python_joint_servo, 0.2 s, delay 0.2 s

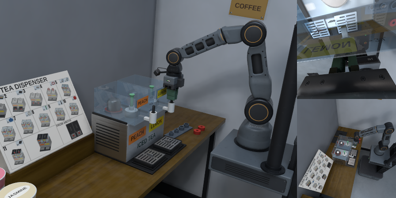R joints -12 6 113 0 61 12, 433 78 268, 0 0 -100, 0 -100 0, 11. Torso joints 468. Base. Camera -188 1323 733, 49 -81 -33, -85 -53 6
arm.servo_j([-0.206, 0.110, 1.974, -0.001, 1.060, 0.205])
arm.gripper.move(0.011)
torso.move(0.468)
base.move(0.000, 0.000, 0.000)

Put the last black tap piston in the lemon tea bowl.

arm.servo_j([-0.206, 0.118, 1.981, 0.000, 1.044, 0.205])
arm.gripper.move(0.000)
